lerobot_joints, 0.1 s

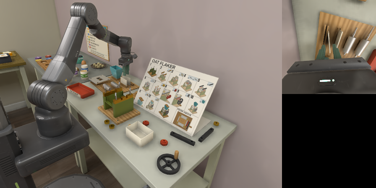R joints -26 51 62 0 67 101, 641 211 954, 0 0 -100, -97 -26 0, 24. Torso joints 477. Base. Camera -84 -776 1431, 59 66 -47, 76 -66 2
{"j1.pos": -26.0, "j2.pos": 51.0, "j3.pos": 62.3, "j4.pos": 0.1, "j5.pos": 66.9, "j6.pos": 100.9, "grip.pos": 22, "t1.pos": 477.0, "forward.pos": 0.0, "left.pos": 0.0, "turn_left.pos": 0.0}

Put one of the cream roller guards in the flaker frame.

{"j1.pos": -26.0, "j2.pos": 51.2, "j3.pos": 62.7, "j4.pos": 0.1, "j5.pos": 66.2, "j6.pos": 100.9, "grip.pos": 22, "t1.pos": 476.9, "forward.pos": -0.1, "left.pos": 0.1, "turn_left.pos": 0.0}
